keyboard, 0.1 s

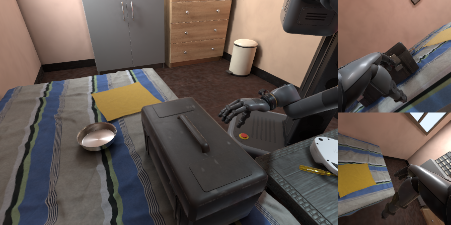R 21 61 1045, 0 100 0, -92 0 39, 96, tips 17 -13 122, 29 106 124, 6 107 125, -18 107 121. L 244 449 592, -57 81 -15, 78 58 22, 87, tips 17 7 123, 28 -99 125, 6 -94 125, -17 -100 121. Camera 543, 0 57 82, 100 0 0

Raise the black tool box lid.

L> a3 r15 s15 k1 q1 j3 z2
